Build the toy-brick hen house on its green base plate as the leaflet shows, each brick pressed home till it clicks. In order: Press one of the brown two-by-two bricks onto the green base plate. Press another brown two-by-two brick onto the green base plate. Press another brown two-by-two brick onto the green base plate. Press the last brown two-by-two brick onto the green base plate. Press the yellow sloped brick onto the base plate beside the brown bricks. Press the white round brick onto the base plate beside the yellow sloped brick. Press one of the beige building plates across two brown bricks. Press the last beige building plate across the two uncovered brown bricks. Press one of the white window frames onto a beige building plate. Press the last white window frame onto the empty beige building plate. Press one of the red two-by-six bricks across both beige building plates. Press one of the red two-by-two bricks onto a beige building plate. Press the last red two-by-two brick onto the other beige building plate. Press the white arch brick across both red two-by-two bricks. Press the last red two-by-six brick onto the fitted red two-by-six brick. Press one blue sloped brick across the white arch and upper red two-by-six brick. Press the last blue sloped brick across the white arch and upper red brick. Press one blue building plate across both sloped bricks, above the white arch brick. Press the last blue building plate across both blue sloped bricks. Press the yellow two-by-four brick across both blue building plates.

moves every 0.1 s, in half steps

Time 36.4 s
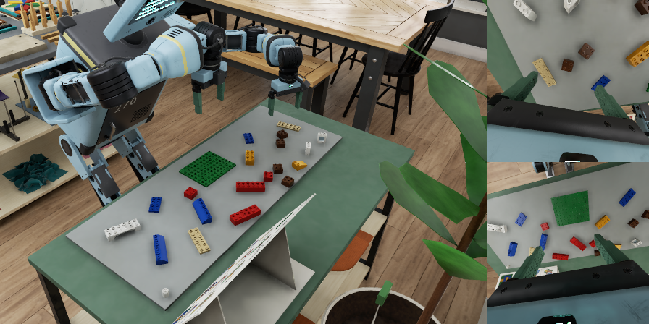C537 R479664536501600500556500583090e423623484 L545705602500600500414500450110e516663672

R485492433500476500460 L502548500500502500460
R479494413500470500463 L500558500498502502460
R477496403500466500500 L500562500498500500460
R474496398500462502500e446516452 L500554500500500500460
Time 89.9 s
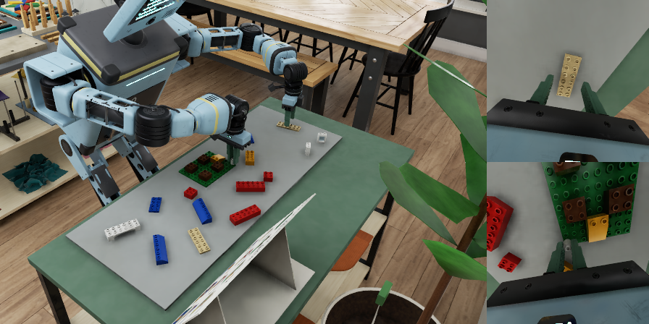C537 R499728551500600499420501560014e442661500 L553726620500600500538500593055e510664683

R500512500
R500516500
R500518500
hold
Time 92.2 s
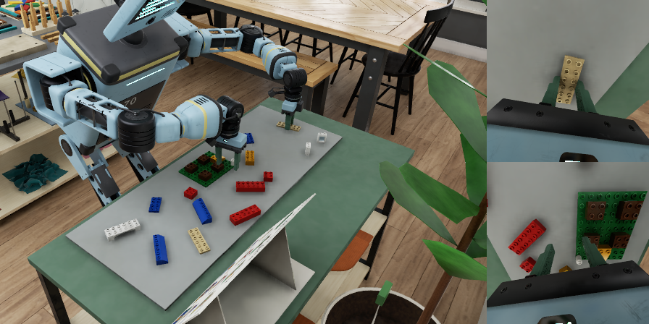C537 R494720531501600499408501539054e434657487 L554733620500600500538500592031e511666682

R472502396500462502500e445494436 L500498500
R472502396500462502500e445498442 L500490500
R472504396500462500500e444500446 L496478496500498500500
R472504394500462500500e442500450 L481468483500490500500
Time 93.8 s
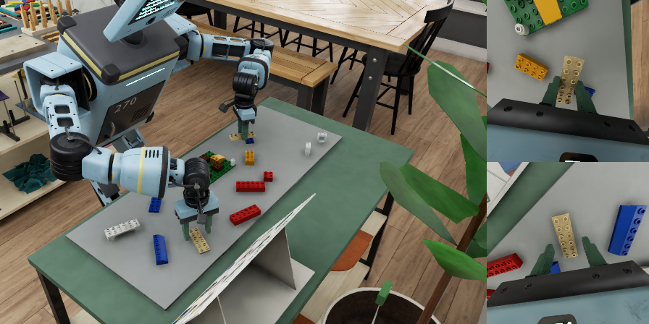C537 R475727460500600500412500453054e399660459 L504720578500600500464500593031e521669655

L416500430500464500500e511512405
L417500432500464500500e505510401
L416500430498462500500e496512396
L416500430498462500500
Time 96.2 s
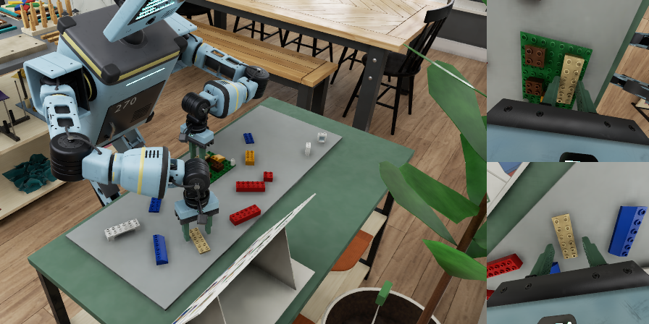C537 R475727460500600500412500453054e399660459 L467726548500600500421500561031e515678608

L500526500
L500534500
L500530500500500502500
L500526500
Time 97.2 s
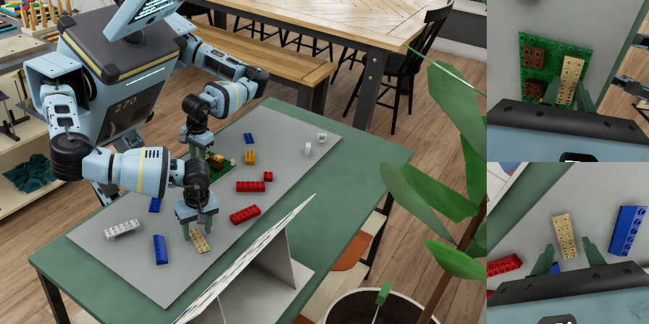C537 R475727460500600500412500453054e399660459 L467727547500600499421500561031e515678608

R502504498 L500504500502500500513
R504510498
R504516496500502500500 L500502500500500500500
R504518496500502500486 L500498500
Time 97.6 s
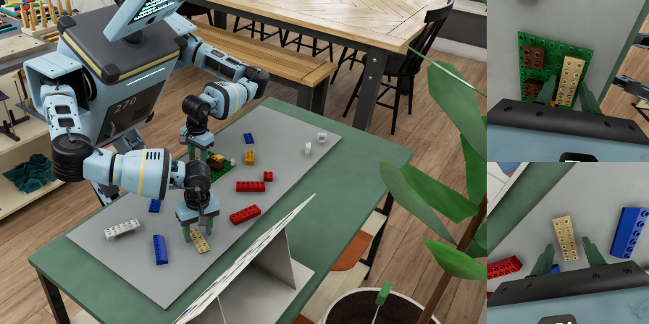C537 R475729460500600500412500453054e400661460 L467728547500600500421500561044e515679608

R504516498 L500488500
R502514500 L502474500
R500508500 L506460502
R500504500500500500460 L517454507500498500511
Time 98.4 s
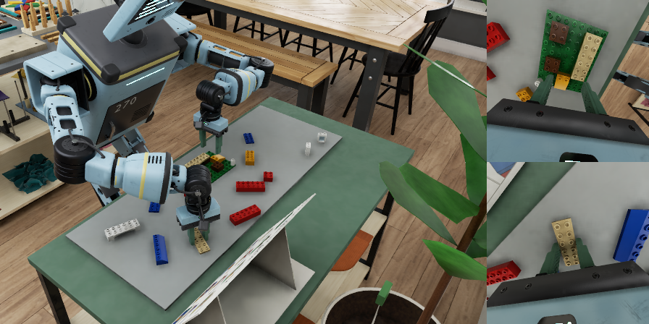C537 R476731460500600500411500454031e400663460 L481716553500600500416500555055e520672619

L605496540500484500500
R500500500 L605498540500484500500
R500490500 L604500542500484500500
R500476502 L604500542500482500500e505484568
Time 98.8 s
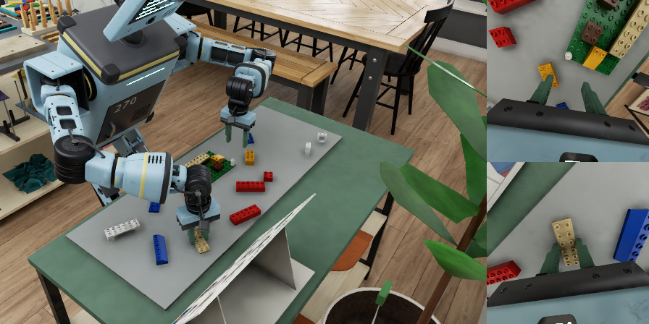C537 R476731460500600500411500454031e400662460 L504715562499600499410500544055e522671636

R501456510500504500500 L604502542502482498500
R502446520500508500500e498470498 L606500542502484498500
R503454538500516500500e500472500 L606500542500484500500
R502472556500524500500e504482502 L606502542500484500500
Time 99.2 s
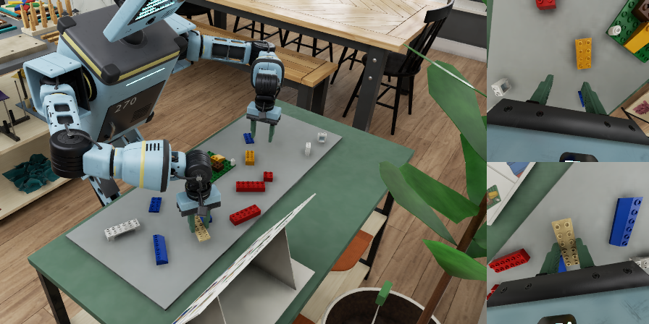C537 R476721464500600500409500460031e400657460 L526715571499600500405499533055e522668648

R506488574500532500500e510490505 L604504542500484498500
R506496584500536500500 L603502540500482498500
R507500588500536500500 L603502540500482498500
R505502588500536500500 L606504542500484500500
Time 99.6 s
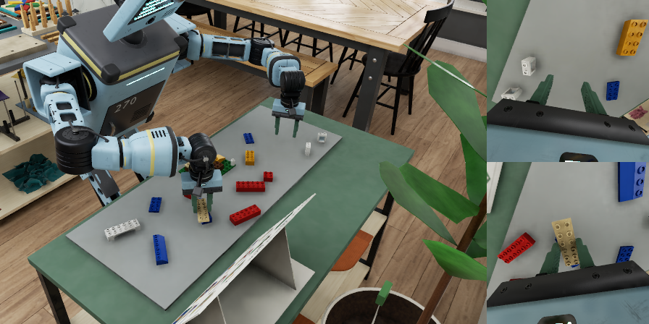C537 R477720481500600499401500483031e403656461 L548716580500600500402500520055e522667652

R507500588500538500500 L606502542500484500500
R507500588502538500500e536496519 L603502540502484498500
R505502588502538500500e540494523 L597504539502484498500
R505502586500538500500 L589506533500486498500
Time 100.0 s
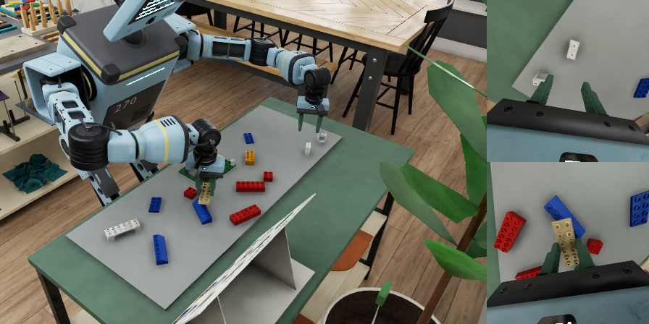C537 R478720500500600500401500511031e410655465 L571717590499600500400499508055e522666649

R505502586500538500500 L570506527500490498500
R505500588500538500500 L552506518500492498500
R505502588500536500500 L531506510
R507504586502536500500e545500537 L518506505502498498500
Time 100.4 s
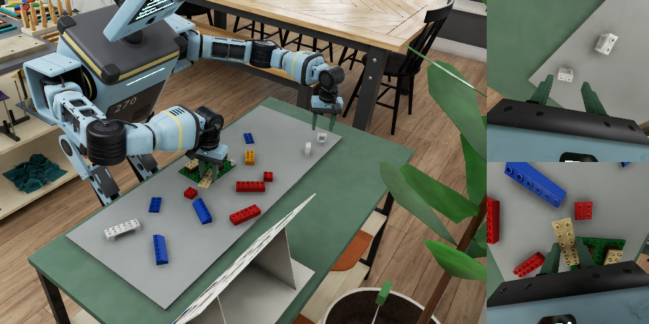C537 R479720519500600499408501538031e420656472 L582718594500600500400500502055e523666643

R506506578502534500500
R503504566500528502500 L502502500500498500500
R502504550500522500500
R503506536500516500500
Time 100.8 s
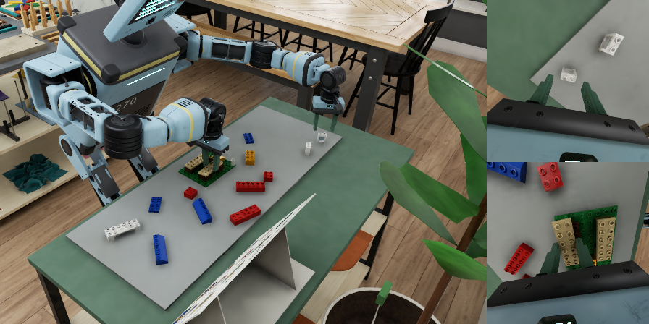C537 R480722534500600500418500557031e427657479 L584719595500600500400500501055e523666642

R502506520502508500500
R501506512500504500500
hold
hold
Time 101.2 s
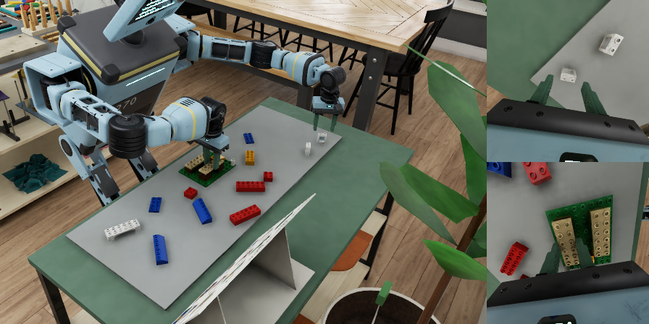C537 R480723537500600500420500561031e429658481 L583719594500600500400500501055e523666642

hold
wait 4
R498504500
R498510502502502498500
R498510502
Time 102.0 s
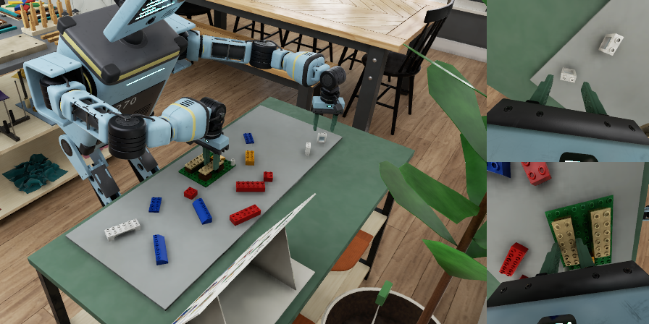C537 R480724537501600500421500561031e429658480 L583719595500600500400500501055e523666642

R500508500
R500512500
R500520500
R500526500
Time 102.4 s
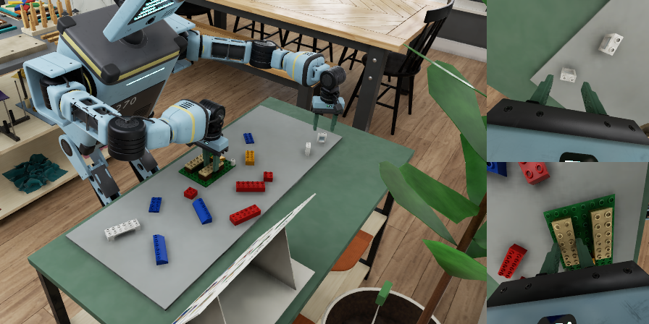C537 R480725537501600500421501561031e428659480 L583718595500600500400500501055e523666642

R498534500
R498532500500500502500
R498528500
R498518500
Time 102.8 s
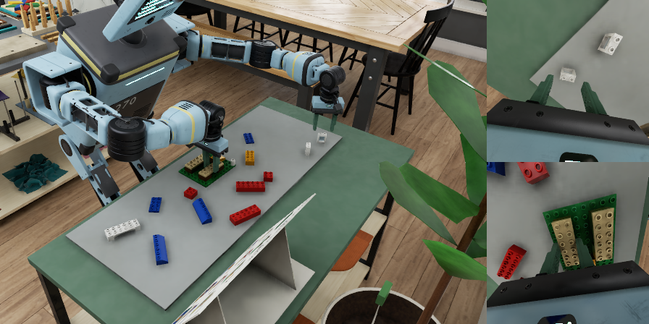C537 R480726537501600500421501561031e429660480 L583718595500600500400500501055e523666642

R498510500
R498508500e502496502
hold
hold
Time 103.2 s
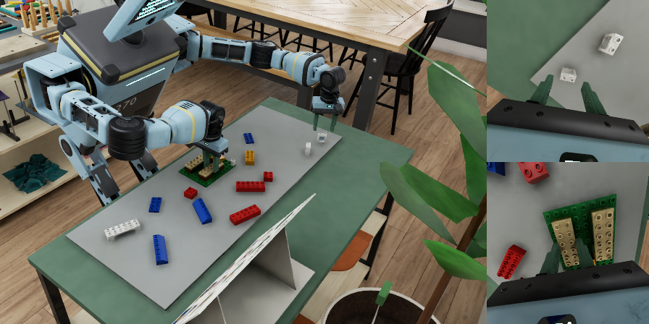C537 R480726537501600500421501561031e429659480 L583719595500600500400500501055e523666642

hold
R498508500500500502513 L500510500500502500500
L500522500
L500532500
R502498500 L500536498500502500486
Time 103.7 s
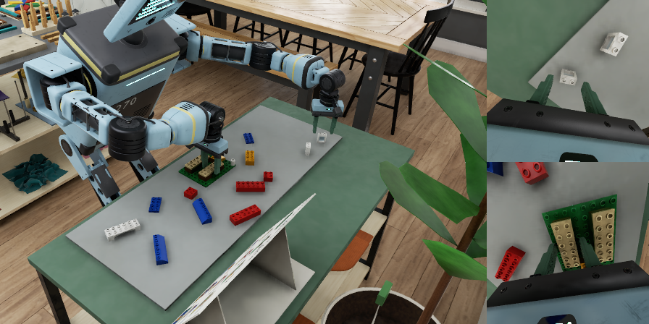C537 R480727537501600500421500561044e429659480 L583723595500600500400500502055e523668642

R500488500 L500534498
R500478500 L500528500
R496472496 L500516502e500500502
R491470489500502500511 L500508502500500500460
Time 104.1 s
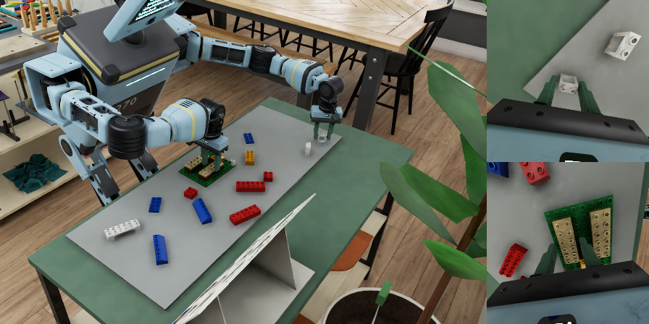C537 R480723537501600500421500561044e428657480 L583728594500600500400500503041e523670642

R476478472500504500500 L500502500
R460490455500506500500
R445498436500508500500
R436500425500510500500e423490440
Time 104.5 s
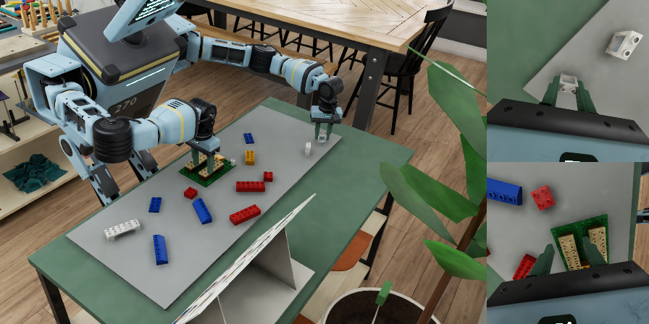C537 R472720528501600500423500564055e419656471 L583729594500600500400500503031e523669642

R432500419500512502500e413488440
R430500419500512502500e408494447
R430500419498512500500e404498453 L500490500
R430502419498512500500e401498459 L496476496500498500500
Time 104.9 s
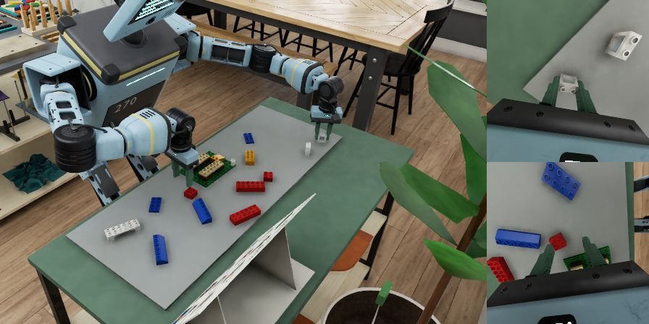C537 R457720510501600500430501571055e399654459 L583728594500600500400500503031e523669642

R428502421500512502500e393500464 L477458488500494500500
R430500421500512502500e392500472 L456448475500488500500
R430502419498512502500e392500480 L433452463500482500500
R430504419498512502500e393500488 L414464452500478500500
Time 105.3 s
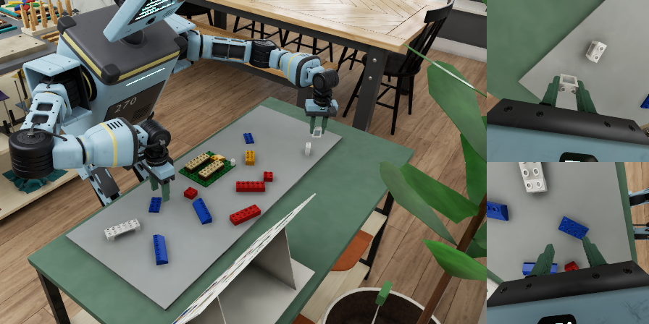C537 R442720493501600500436500577055e376654453 L575718589500600500400500494031e523666647

R430504419500510500500 L406474447500476500500
R430504421500510500500 L404482445500474502500
R434506427498512502500 L402488445500472502500
R443508434498510502500 L401492443500474502500
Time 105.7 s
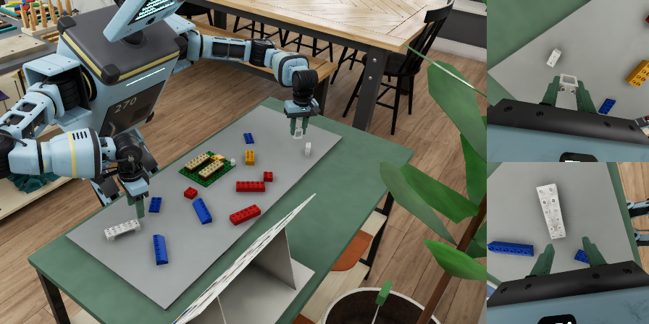C537 R427721476501600500443500582055e354656454 L554714578501600500403501475031e523667648

R456508449500508502500 L401496443500474502500e502500476
R467508462 L401498443498474500500
R480508477500502500500 L402498445498474500500
R489508489498502500500 L402500445500474502500
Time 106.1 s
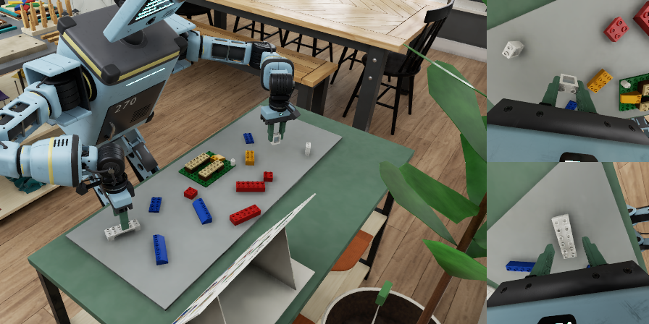C537 R419723468500600501446500584055e344657456 L533713566501600500409500458031e523668642

L401500443500474502500
R500502498 L404502445500472500500
L402502445500472500500e493508438
L402504445500474500500e491504434
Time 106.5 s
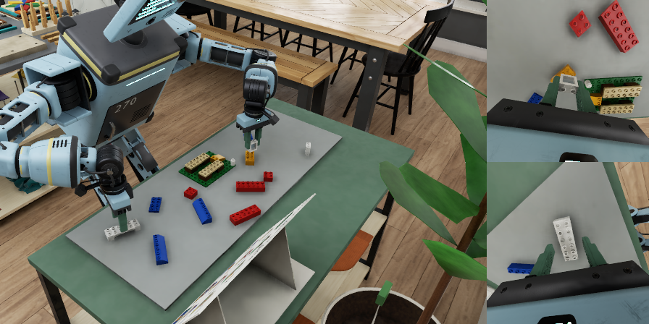C537 R419724467500600500446500584055e344657456 L512713554500600500420500440031e522670629

L402504445500474500500
L404506445500474500500
L412510451500476500500
L423512458498480500500
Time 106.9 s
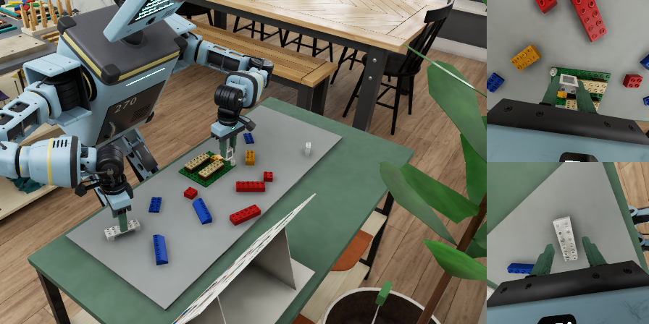C537 R419724467500600500446500584055e344657456 L491715542500600501432501427031e518672613

L443512468498484500500
L460512477498488502500
L477512488500494502500
L490510495500498500500
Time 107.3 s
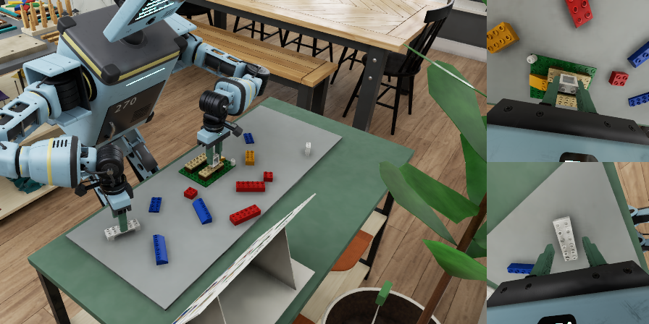C537 R419724467500600500446500584055e344657456 L482717537500600500439500421031e515675605

hold
L500502498
hold
L500500500
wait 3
L498502500
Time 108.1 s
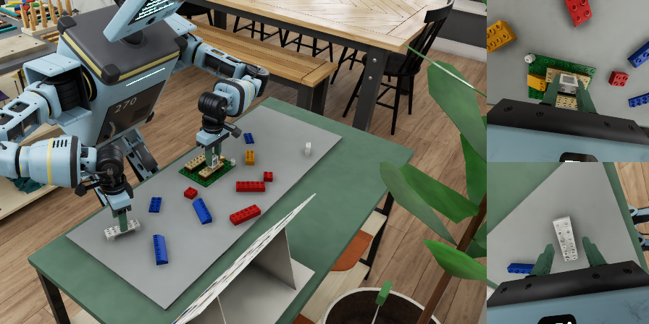C537 R419724467500600500446500584055e344657456 L481718537500600500439500421031e514675605

L498506500
L498508500500500502500
L498508500
L500510500
